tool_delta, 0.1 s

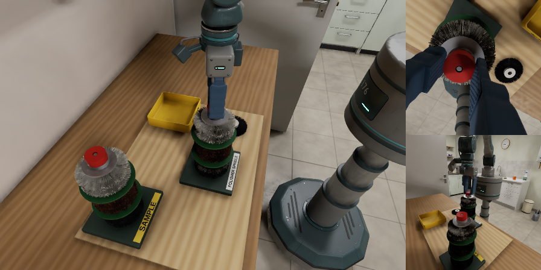R 32 340 414, 1 100 1, -2 -1 100, 34. Camera 1443, 1 74 67, 100 -1 0

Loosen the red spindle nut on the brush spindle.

R500501501501501496491
